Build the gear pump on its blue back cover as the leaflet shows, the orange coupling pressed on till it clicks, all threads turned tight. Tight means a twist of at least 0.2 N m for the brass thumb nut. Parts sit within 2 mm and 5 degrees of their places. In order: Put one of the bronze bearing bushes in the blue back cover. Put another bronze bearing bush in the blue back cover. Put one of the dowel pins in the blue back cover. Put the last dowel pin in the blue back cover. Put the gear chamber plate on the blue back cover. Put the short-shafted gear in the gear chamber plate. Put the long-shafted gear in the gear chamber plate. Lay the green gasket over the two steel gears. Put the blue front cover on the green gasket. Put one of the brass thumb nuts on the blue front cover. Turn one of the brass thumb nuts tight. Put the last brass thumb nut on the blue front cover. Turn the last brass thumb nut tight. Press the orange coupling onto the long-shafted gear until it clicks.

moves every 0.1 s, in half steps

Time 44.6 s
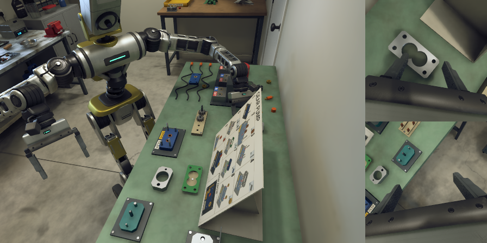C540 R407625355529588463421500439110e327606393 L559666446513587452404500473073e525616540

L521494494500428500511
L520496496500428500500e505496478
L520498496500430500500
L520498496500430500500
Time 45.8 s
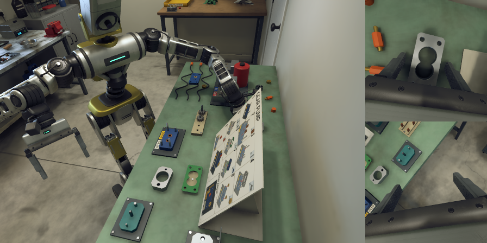C540 R407625354529588463421500439110e327606393 L566675445548587487473501404084e525622523

hold
hold
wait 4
L500498500
hold
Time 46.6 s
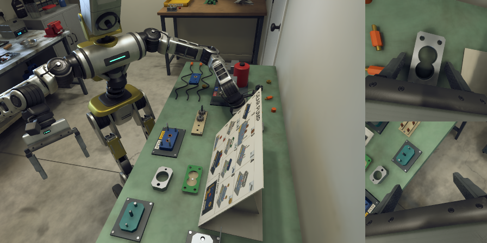C540 R407625354529588463421500439110e327606393 L566675445548587487472500404084e525622523

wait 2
L501500498500500500465
hold
L500500500
hold
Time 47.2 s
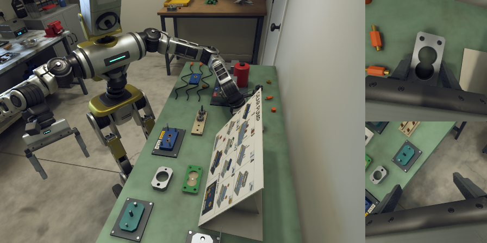C540 R407625354529588463421500439110e327606393 L566675445548587486472500404058e525622523

hold
hold
L500486500500502500500
L500458500500504500500
L491424501498512499500
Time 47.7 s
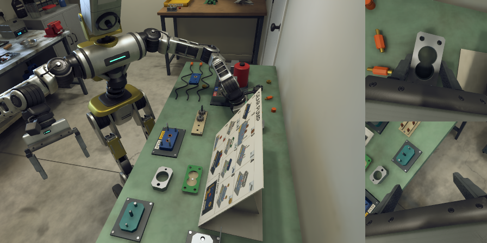C540 R407625354529588463421500439110e327606393 L566669445548587485470500405058e525621523

L474396508500522500500
L454388516500530500500
L432396522500536500500
L410414525500542500500
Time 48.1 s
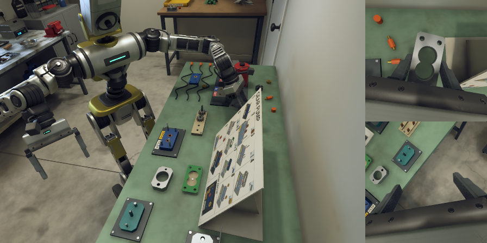C540 R407625354529588463421500439110e327606393 L555647448543586474449500414058e527613532

L393428523500546500500
L381442522500550500500
L374458517502552501500e496476537
L368468509501552503500
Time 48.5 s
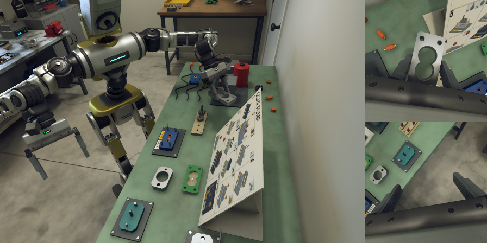C540 R407625355529588463421500439110e327606393 L530636453532586461422501438058e526608542

L365476499499554502500
L362486490500554500500
L364492478500554500500
L367498464501554503500
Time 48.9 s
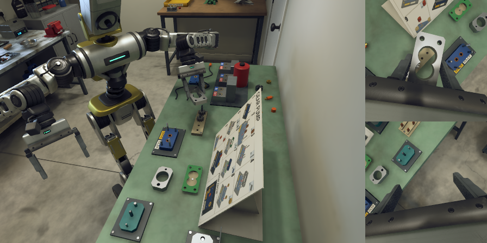C540 R407625355529588463421500439110e327606393 L505633451517586453405501467058e527607538

L371506451501552503500
L382520436499548502500e496518391
L400532420500544500500e490522391
L425550416500538500500e482534408
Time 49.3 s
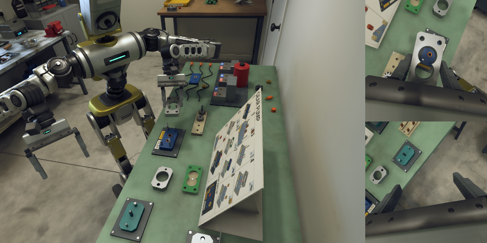C540 R407625354529588463421500439110e327605393 L478638435497587451400501506058e527611516

L452572423497534501500e477544437
L474580445497526501500e484544473
L491572472497516501500e489536496
L499550491500508500500
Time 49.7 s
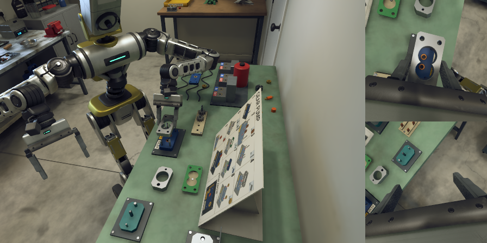C540 R407625354529588463421500439110e327606393 L473654426489587451403500523058e523620508

L503524499500502500500
hold
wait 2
L500500500
L501504498
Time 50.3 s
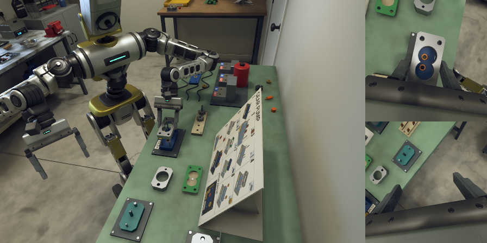C540 R407625354529588463421500439110e327606393 L473656425489587451403500523058e523621508

L501508498
L501510498
L500510500
L500510500
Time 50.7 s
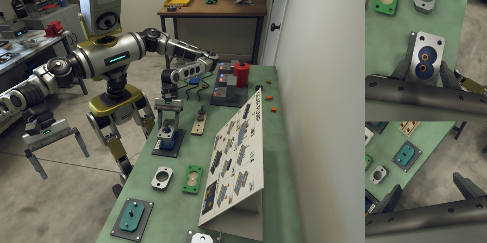C540 R407625354529588463421500439110e327606393 L473658425488587451403500523058e523622508

L502510501
L502510501
L500510500
L500510500
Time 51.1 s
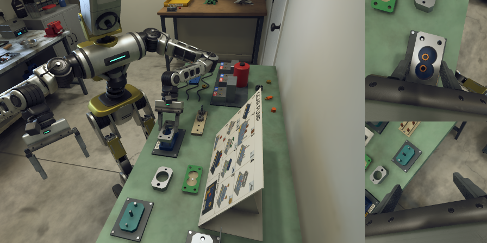C540 R407625354529588463421500439110e327606393 L473660425489587451403500523058e522624509

L500510500501500498500
L500510500
L500510500
L500510500
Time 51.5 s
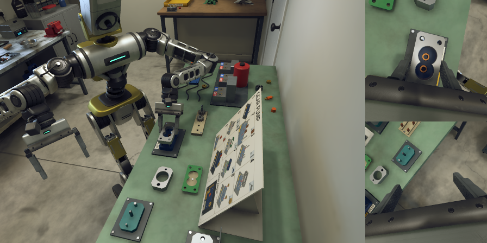C540 R407625354529588463421500439110e327606393 L473662425489587452403501523058e522625509

L499510502
L500510500
L500510500
L500510500
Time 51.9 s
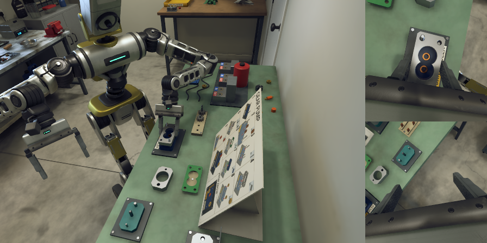C540 R407625354529588463421500439110e327606393 L473665425489587452403501523058e522626509

L500510500
L500510500
L500510500
L500510500
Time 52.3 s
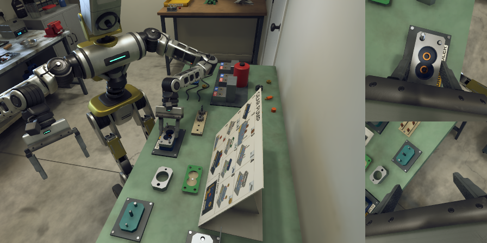C540 R407625354529588463421500439110e327606393 L473667425489587452403501523058e521627510

L500508500
hold
hold
L502500501500500500510
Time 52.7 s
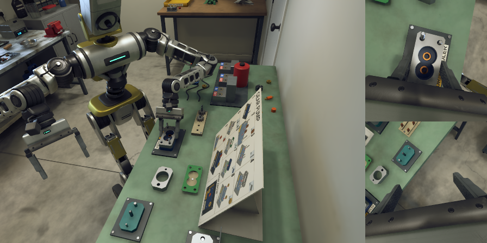C540 R407625354529588463421500439110e327606393 L473668425489587451403501523058e521627510

L502500501500500500506
hold
hold
L499496502
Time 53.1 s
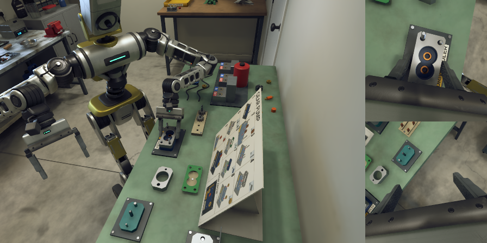C540 R407625354529588463421500439110e327606393 L474668425489587451403501523064e521627510

L497476501
L500450500
L502434501
L510434508500500500494
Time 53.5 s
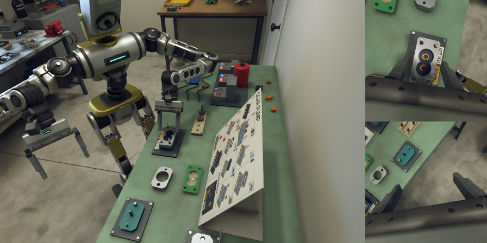C540 R407625354529588463421500439110e327606393 L474658426489587451403501523063e522624509

L531450527502500501500
L554468547504502499480
L575486565504502499500
L587498575504502499488e514468616
